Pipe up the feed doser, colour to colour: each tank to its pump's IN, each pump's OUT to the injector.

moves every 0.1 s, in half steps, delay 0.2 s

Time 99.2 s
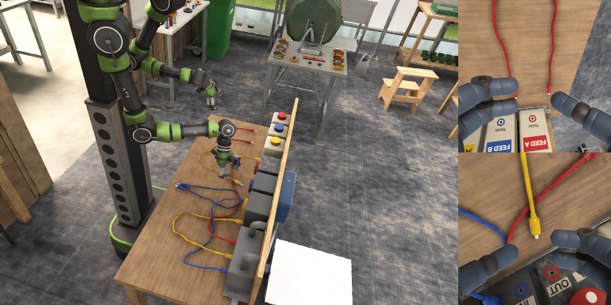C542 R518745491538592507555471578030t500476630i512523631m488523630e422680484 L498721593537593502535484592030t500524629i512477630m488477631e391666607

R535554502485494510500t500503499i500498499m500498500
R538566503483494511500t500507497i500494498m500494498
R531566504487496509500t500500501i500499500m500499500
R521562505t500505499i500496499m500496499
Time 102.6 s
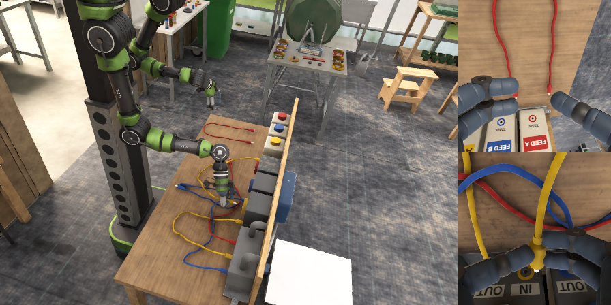C542 R516749445527596496520499598006t500491625i512514630m488514631e421680480 L497720593537593502535484592030t500524629i512477630m488477631e391666607

hold
Rt500515489m500483490
Rt500512492i500486492m500486492
Rt500511494i500487493m500487493
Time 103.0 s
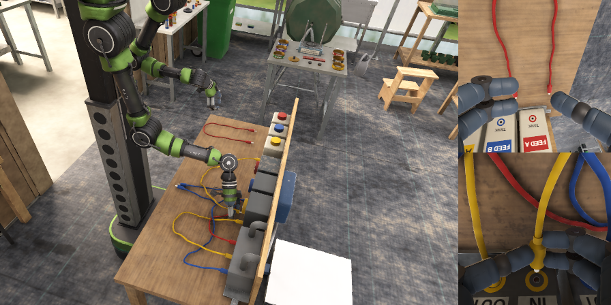C542 R521753441525597496518499598006t500491625i512514630m488514631e427679478 L498721593536593502535484592030t500524629i512477630m488477631e391666607

hold
R502498499
R504498500500498500500
R506496499499498503500
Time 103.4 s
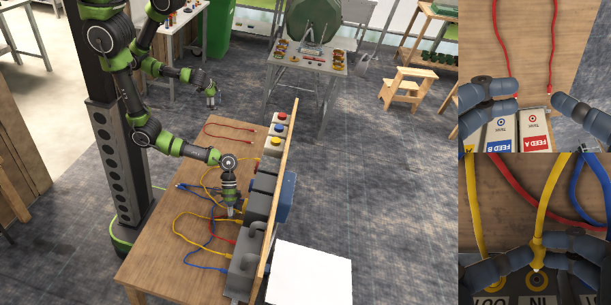C542 R521753441525597496518500598006t500491626i512514631m488514631e428679478 L498721593537593502535484592030t500524629i512477630m488477631e391666607

R508494498
R508494498
R508496498501498502500
R508498498
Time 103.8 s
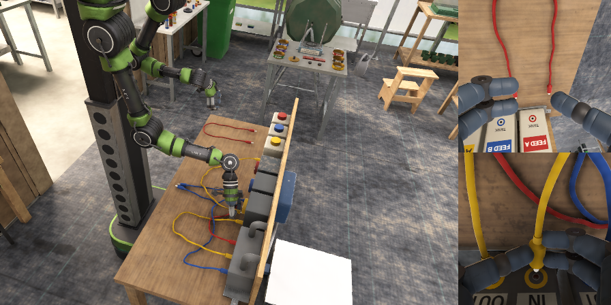C542 R522753441524597496518500598006t500491626i512514631m488514631e429679478 L498721593537593502535484592030t500524629i512477630m488477631e391666607

R510498497
R510498497
R510498497
R510498497
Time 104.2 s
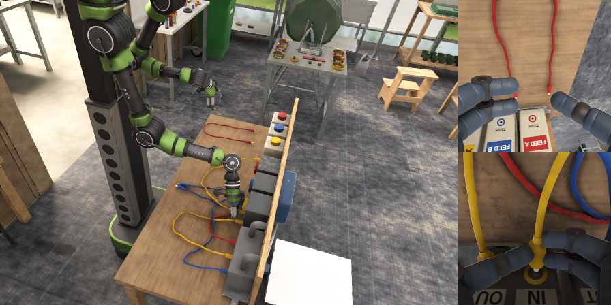C542 R524753440523597496517500599006t500491626i512514631m488514631e431678477 L498721593537593502535484592030t500524629i512477630m488477631e391666607

R512498496
R512498496
R513498495t500514491i500485491m500485491
R516496496t500516489i500483490m500483490
